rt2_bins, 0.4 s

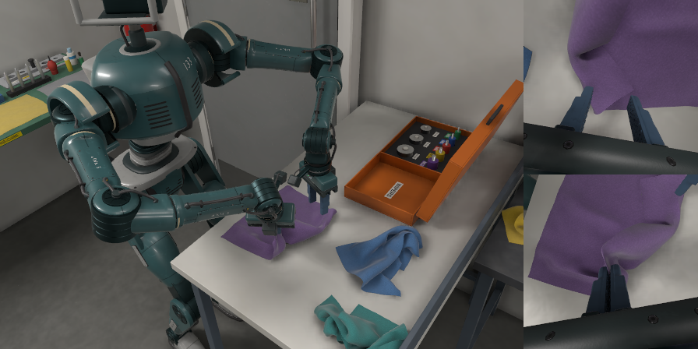R 423 -1 68, -22 36 -91, 85 52 0, 3. L 446 151 50, -1 0 -100, -93 37 1, 46. Base. Camera 968 -587 879, -55 56 -62, 76 64 -9

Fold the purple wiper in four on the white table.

0 128 128 128 128 128 128 243 128 128 107 128 128 128 148 128 128 128
